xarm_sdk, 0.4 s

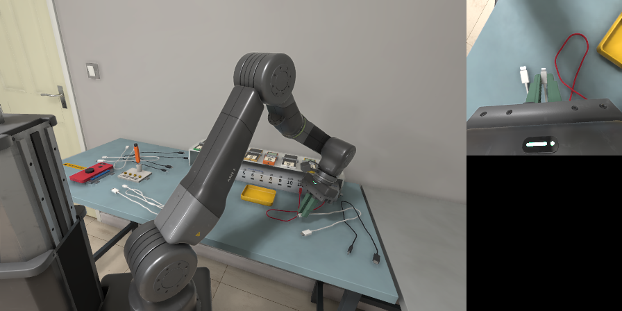R 482 209 53, -38 -8 -92, -19 98 0, 10. Base. Camera 144 -355 505, 15 91 -40, 99 -14 5
arm.set_servo_cartesian([482.2, 209.3, 52.7, -179.9, -22.7, -168.8])
arm.set_gripper_position(76)
base.move(0.0, 0.0, 0.0)

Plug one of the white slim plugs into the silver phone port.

arm.set_servo_cartesian([514.7, 230.7, 85.1, -180.0, -22.9, -196.5])
arm.set_gripper_position(0)
base.move(0.0, 0.1, 0.0)
